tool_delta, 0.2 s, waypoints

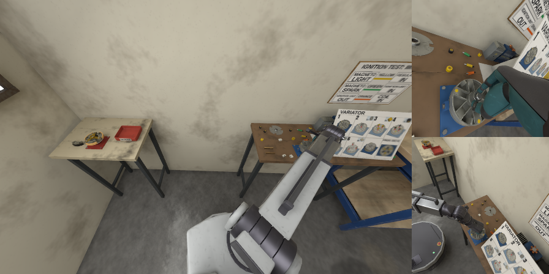R 667 683 529, -1 100 -3, 69 2 72, 4, tips 16 30 122, 16 64 123, 7 32 73, -8 29 66, -17 31 58. Base. Camera 760, 0 75 66, 100 0 0

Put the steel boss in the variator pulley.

R500500503499500500496t501508498i501495499m500500500r499500499l500500501 B500501500
